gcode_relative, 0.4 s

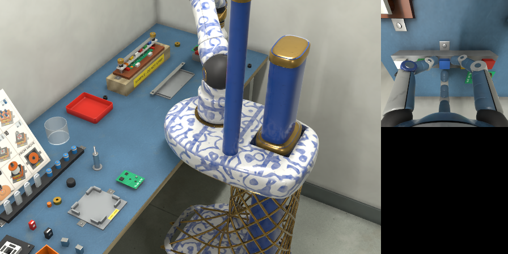R 316 -502 46, 0 1 -100, 86 -50 -1, 30, tips 0 -22 147, 20 11 147, -20 12 146. Base. Camera -530 1265 1275, 37 -67 -64, -87 -48 0

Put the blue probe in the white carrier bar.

G91 G1 X0.0 Y0.0 Z0.0 A0.0 B0.0 C0.0 S22.0
M100 (thumb) 0.0 0.1 -0.2
M100 (index) -0.3 0.8 0.2
M100 (middle) 4.1 -2.2 0.1
